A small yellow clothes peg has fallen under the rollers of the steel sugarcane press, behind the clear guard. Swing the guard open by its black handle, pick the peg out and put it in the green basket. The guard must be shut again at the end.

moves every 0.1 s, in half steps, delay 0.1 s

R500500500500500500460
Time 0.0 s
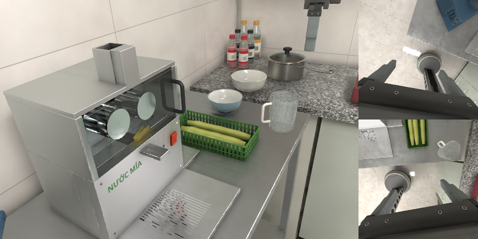C530 R571547418500600500540500591110e629457407 L457531226500600500541500591110e486451172

R490504497502498506460
R474512495504496516460
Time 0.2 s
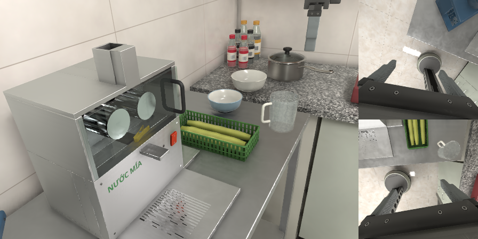C530 R571547418500600500540500592109e629457407 L457531226500600500541500591110e486451172

R461518493506496526460
R450524491508494533460
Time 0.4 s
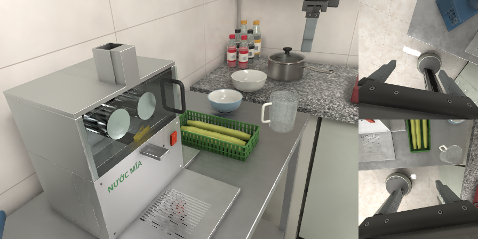C530 R568549417493600502539501592080e631459408 L457531226500600500541500591110e486451172

R443526490510492537460
R440526489509492540470
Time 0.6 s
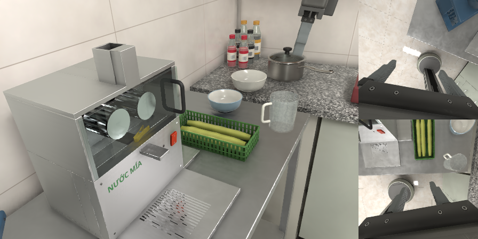C530 R562551416480598504536503593051e635465410 L457531226500600500541500591110e486451172

R440524489509492540500
R440524489511492539500
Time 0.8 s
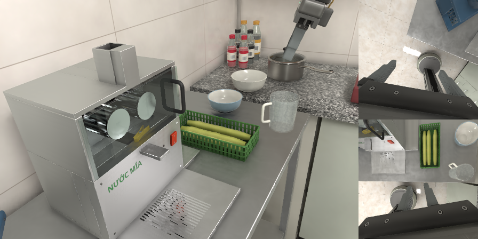C530 R556554415465594506533506594028e639474412 L457531226500600500541500591110e486451172

R442524488510492537500
R441524486510492537500
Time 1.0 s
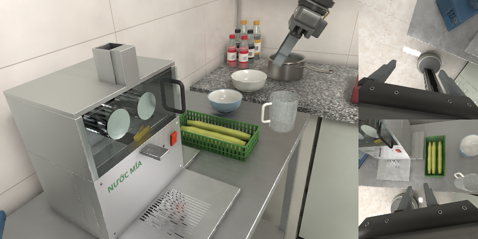C530 R550557414453588508529506595028e642483414 L457531226500600500541500591110e486451172

R441522486511492539500
R441520486509492540500
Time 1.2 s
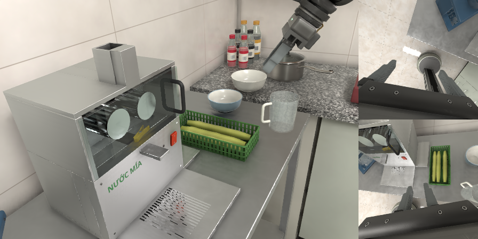C530 R543559412441580510525507597028e644489414 L457531226500600500541500591110e486451172

R444520487509492540500
R446520488511492539500
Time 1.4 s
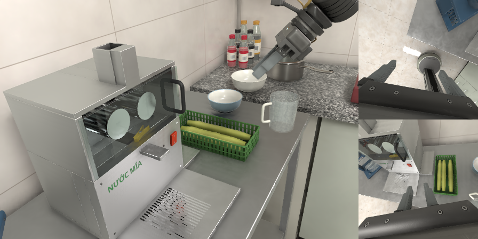C530 R537562410430570510521508597028e644492415 L457531226500600500541500591110e486451172

R447520490511494539500
R447520490509494540500
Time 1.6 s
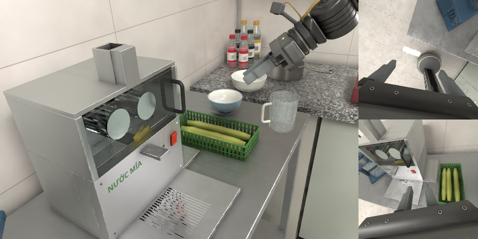C530 R531564409420559510517507598028e644496415 L457531226500600500541500591110e486451172

R446520488509492540500
R448520488511492539500
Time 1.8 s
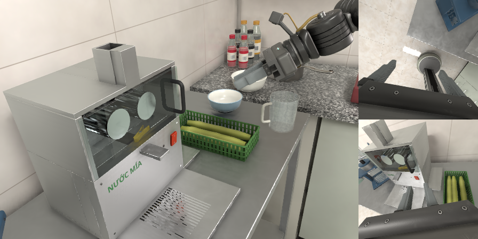C530 R525566408412547510514506599028e642502417 L457531226500600500541500591110e486451172

R448520488511492539500
R450520487511492539500
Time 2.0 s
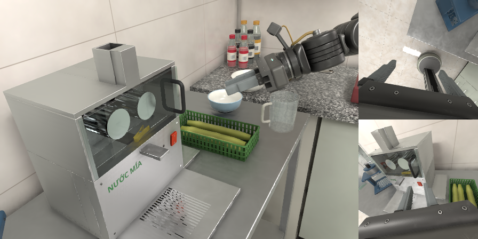C530 R519568406406534508510504599028e639512417 L457531226500600500541500591110e486451172

R455518487509494535500
R463514488509496529500
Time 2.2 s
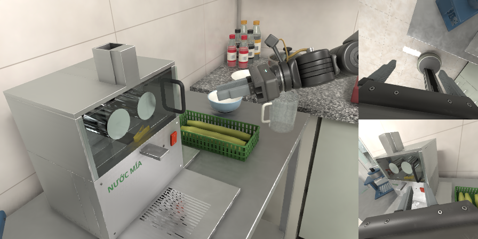C530 R514570405402520506507502600028e635523417 L457531226500600500541500591110e486451172

R475508490505496519500
hold
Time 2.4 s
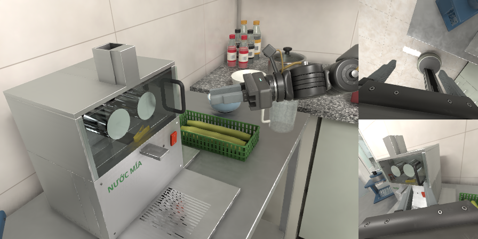C530 R510571404401511505505500600028e632532416 L457531226500600500541500591110e486451172

hold
R498500501
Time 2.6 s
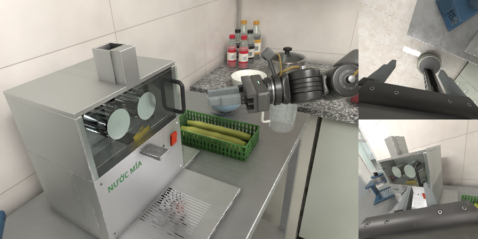C530 R510571403401509505505500600028e631535415 L457531226500600500541500591110e486451172

R484500502
R467500504
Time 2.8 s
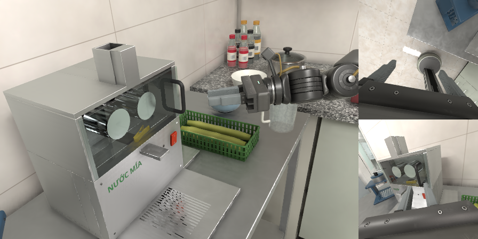C530 R509571403401509505505500600028e631535415 L457531226500600500541500591110e486451172

R452500503
R444500504500498500500
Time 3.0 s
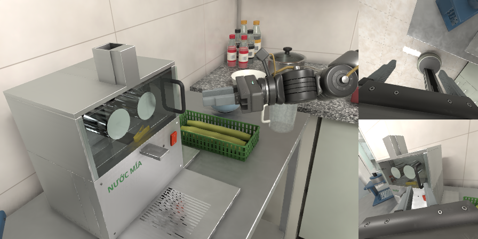C530 R505571404400509505505500600028e629537415 L457531226500600500541500591110e486451172

R444500504
R449500502
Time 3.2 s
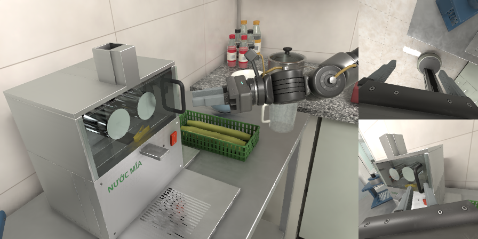C530 R499572404400509504504500600028e625540414 L457531226500600500541500591110e486451172

R460502502
R470502501
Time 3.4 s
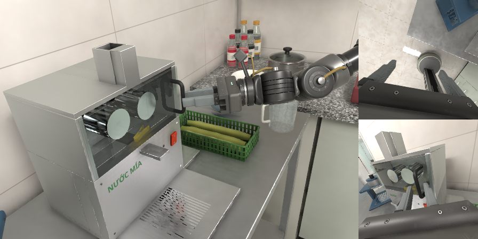C530 R493572404400509504504500600028e621543414 L457531226500600500541500591110e486451172

R484500502
R496500500
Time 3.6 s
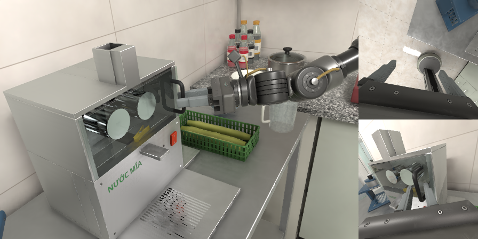C530 R491572404400509504504500600028e619545414 L457531226500600500541500591110e486451172

hold
R502500499500500500472
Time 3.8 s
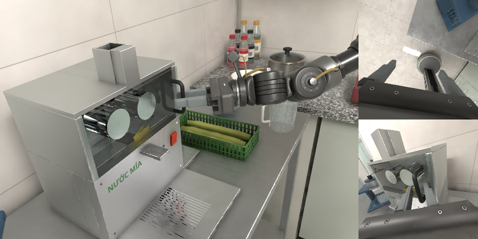C530 R490572405400509504504500600028e618545413 L457531226500600500541500591110e486451172

hold
hold
